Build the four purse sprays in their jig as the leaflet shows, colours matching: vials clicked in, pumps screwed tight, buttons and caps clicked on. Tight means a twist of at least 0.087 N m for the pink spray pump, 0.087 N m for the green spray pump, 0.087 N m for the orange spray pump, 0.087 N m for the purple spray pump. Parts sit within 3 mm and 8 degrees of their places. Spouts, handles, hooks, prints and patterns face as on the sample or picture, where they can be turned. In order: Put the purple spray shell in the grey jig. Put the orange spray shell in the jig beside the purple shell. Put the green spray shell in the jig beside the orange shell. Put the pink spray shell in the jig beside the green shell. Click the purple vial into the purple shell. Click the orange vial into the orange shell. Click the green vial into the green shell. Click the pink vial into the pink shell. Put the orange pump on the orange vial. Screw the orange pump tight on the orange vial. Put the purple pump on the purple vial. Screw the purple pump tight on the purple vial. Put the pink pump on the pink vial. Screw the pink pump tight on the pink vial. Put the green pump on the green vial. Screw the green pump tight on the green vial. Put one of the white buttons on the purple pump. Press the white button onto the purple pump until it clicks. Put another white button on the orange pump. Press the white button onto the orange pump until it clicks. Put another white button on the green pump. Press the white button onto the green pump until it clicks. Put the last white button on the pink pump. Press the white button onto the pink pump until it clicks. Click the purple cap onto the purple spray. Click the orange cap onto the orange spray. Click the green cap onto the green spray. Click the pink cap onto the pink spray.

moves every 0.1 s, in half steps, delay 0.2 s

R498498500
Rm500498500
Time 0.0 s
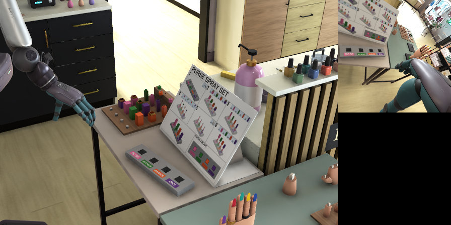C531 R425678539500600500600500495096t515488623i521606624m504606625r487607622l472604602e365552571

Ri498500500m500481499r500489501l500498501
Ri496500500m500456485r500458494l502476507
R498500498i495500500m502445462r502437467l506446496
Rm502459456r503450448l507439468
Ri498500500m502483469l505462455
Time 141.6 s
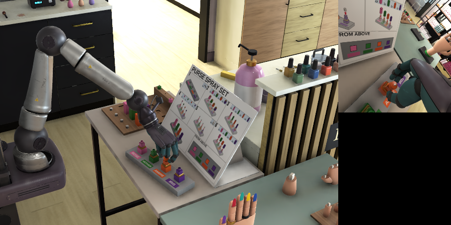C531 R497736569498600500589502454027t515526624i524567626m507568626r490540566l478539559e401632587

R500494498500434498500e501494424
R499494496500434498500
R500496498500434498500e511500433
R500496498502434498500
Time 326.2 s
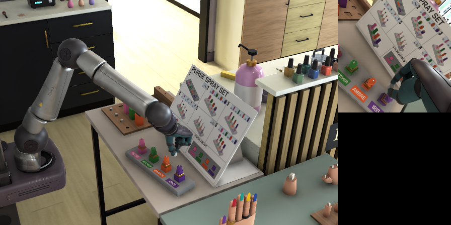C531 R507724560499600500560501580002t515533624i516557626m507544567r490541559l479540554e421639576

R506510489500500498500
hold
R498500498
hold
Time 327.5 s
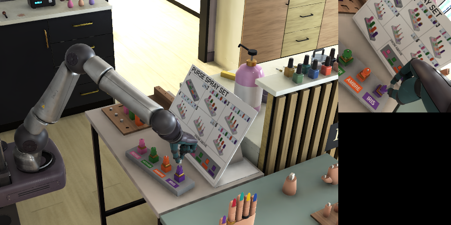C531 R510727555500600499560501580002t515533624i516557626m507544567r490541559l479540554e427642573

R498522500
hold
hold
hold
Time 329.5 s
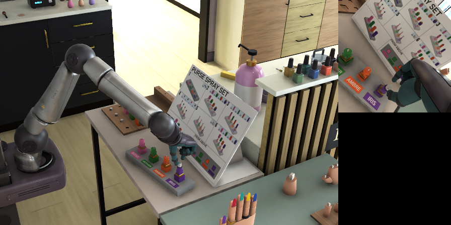C531 R509728554501600501560499580011t515529624i515565625m506543574r490541564l478540558e427642573

R489510488
R495514493
R497518496
R497524495
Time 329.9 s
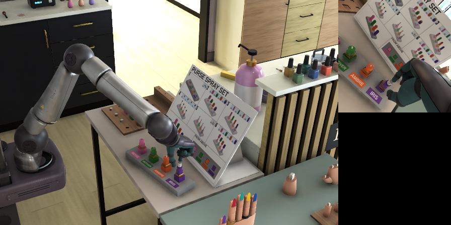C531 R507728551500600500561500580011t515529624i515565625m506543574r490540566l479539559e427641572

R497532495
R495534493
R494536491i499502501
R496536491i499502502
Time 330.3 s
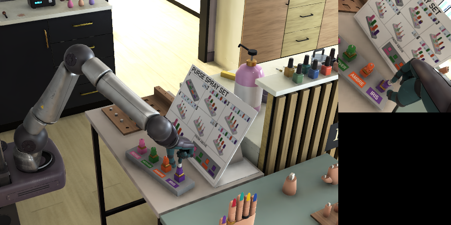C531 R507729551501600501560498580010t515529624i516563624m506543574r490540566l479539559e427642571

R496532493i499503502
R497524495
R497514496i499505502
R500504498i499505503
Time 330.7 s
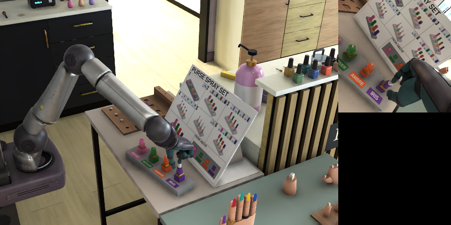C531 R507729551502600502560497580009t515529624i516562624m506543574r490540566l479539559e428642571

R500492500e498500513
R500484500i499504502
R500478500
Ri500500499
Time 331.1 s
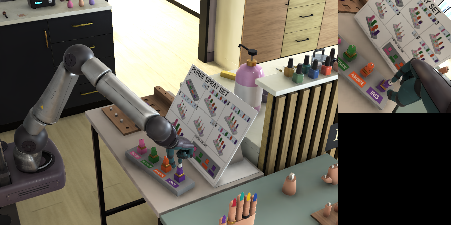C531 R507728551501600501560499580011t515529624i515565626m506543574r490540566l479539559e427642571

R498486498i500497498
hold
hold
hold
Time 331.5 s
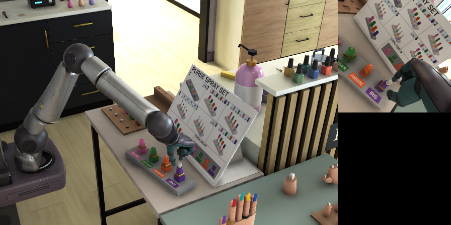C531 R507726551500600500561500580011t515529624i515566626m506544574r490540566l479539559e426641572

R504502509
R509506516
R512516520
R512524518
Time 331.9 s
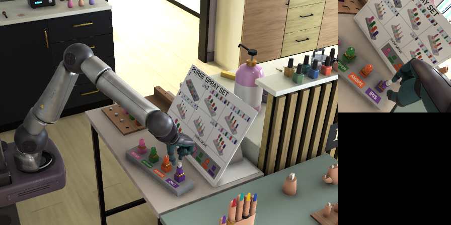C531 R508726552500600500561500580010t515529624i515564625m506544574r490540566l479539559e426641572

R506530511
R501528506
R498520502
R498510500
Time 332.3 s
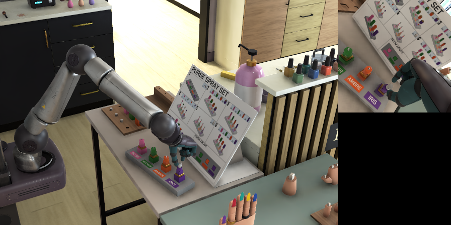C531 R510730554500600500560500580010t515529624i515564625m506544574r490540566l479539559e428642573

hold
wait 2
Rt500504500i501495500
hold
Rt500504500
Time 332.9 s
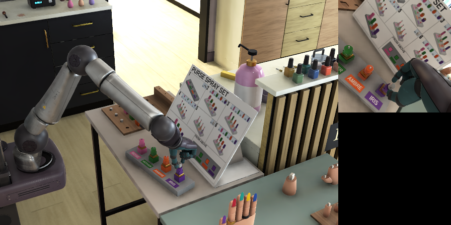C531 R510732555500600500561500580010t515529624i515564625m506544574r490540566l479539559e429643573

Rt500504500i500497500
Rt500503499i500496499
Rt501508497i501491497m500500498r500500498l500500498
Rt501513496i502487495m500500497r500500497l501500497
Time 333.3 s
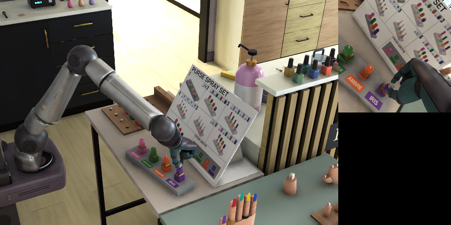C531 R510732555500600500561500580003t515533624i516559626m506544574r490540566l479539559e429643573

Rt501513496r500500497
R498498498500490500500i502488496m500500497r500500497l501501497
R498498498500472500500m500500497r500500497
R500500498500456500500m500500497l500500498
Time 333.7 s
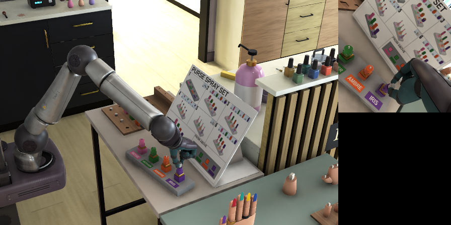C531 R510732555500600500560500580001t515535624i516557625m506544571r490540563l479539556e429643573

R500500500500446500500m500500497r500501497l500500498
R498500500500454500500
R498498498500470500500t500510497i502490497m500500497r500501497l500501498
Rt499506498i501494498m500500497l500501498
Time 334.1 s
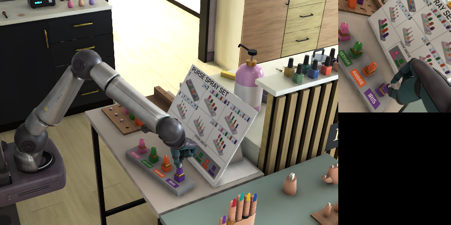C531 R510732555500600500540500592001t516534624i516557625m506544568r490540559l479540554e433646570

Rt498504499i500495499r500501499
Rr500502500l500501500
Ri501495498
Rt499504499i501496498r500501500l500500501
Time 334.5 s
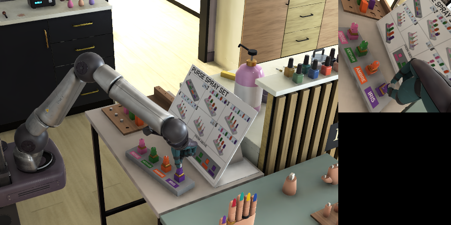C531 R510732554500600500531500595002t516534624i516558626m506544565r490541557l478541551e435647569

R498498500t500501500i500499500r500499500l500499500
Rt500499500i499501501
Rt500497500i499503500l500500499
R498498500t500495500i500504500
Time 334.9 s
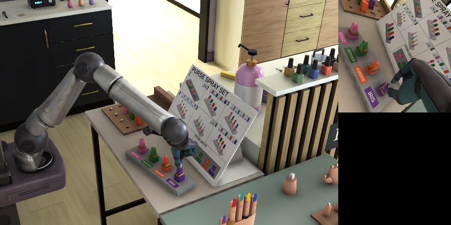C531 R510732554500600500531500595003t516533624i516559626m506544564r490542557l478541552e435647569

hold
Rt500499500i499504500m500500501r500500501l501500501
Rm500498503r500500503l501498503
Rt499500500m500499507r500499504l501498505
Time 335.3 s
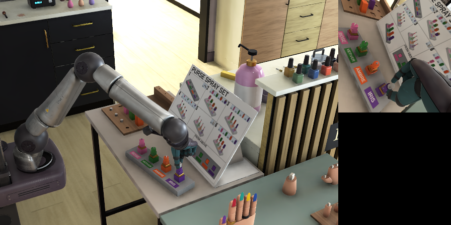C531 R510732554500600500531500595010t516529624i516562626m506544564r490542557l478541551e435647569

R496488503t499497500i500503500m500500506e498498509
R495472505500504500500m500501504r500500502
R482460524500514500500m500501503r500500502l500500502
R462458557500530500500
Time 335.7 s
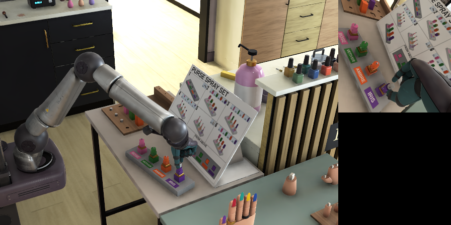C531 R510731555500600500531500595012t515528624i515566626m506543571r490541561l479539556e435647569

R444464589500548498500m500500502r500500502l500500502
R430476610500564498500r500500502
R426488617500576500500m500500501l500500502
R423498615500586500500r500500502
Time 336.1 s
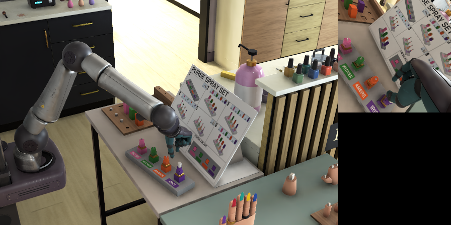C531 R504725564500600500548500588014t515526624i515567626m506543573r490541564l478539558e425640574

R429504606500586500500
R444504585500574500500
R457502568500562498500e415484495
R466500556500554498500e436492498
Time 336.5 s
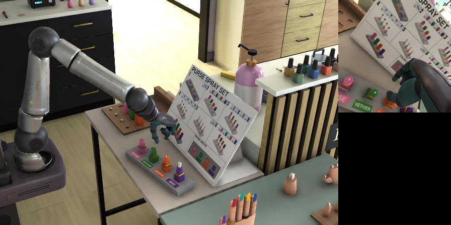C531 R492725583499600499583501556014t515526624i515567626m506543574r490541566l478539560e399630578

R468500553502550498500e446496507
R468502553502550498500e454500515
R468502553502550500500e459504531
R470502553500550500500e458508547
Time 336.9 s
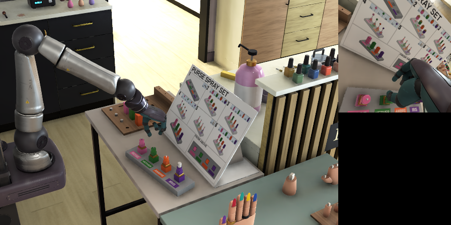C531 R486725592499600499596501528014t515526624i515567626m506543574r490541566l478539560e386628577

R470500553500552500500e457514570
R468500553500552498500
R460500563500564498500
R451502579500580498500e423570654
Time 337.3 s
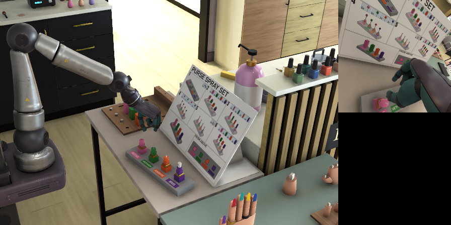C531 R481726601499600500600501500014t515526624i515567626m506543574r490541566l478539560e379629584

R442502595500596498500e421594667
R434504609500608498500
R428506617500614500500
R422510622500614500500
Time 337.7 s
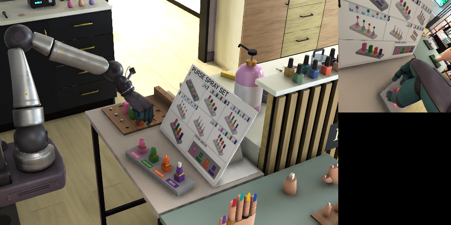C531 R473726614500600500590500456014t515526624i515567626m506543574r490541566l478539560e368638607

R422514622500608502500
R422518622500600502500
R422522622500590502500
R425526615500578502500
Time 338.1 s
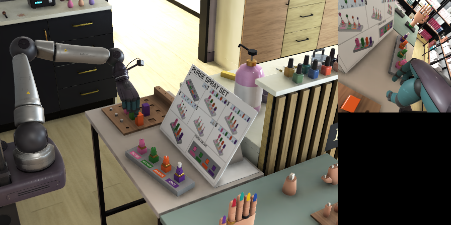C531 R461727634501600500546499411014t515526624i515567626m506543574r490541566l478539560e361658630

R435532601503564504500
R452536575503546504500
R471532547503530504500
R484522522
